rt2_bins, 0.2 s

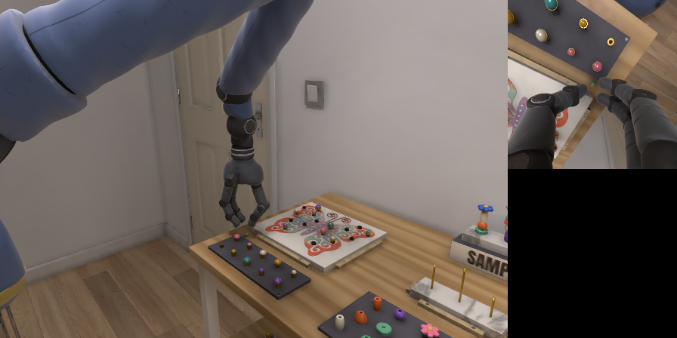R 647 -350 59, -1 1 -100, 0 100 1, 17, tips 0 -20 176, 15 19 178, -15 19 178. Camera -161 -796 512, 84 43 -32, 44 -89 -4

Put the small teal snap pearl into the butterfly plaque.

0 126 129 128 129 128 129 225 128 128 128 128 128 128 128 128 128
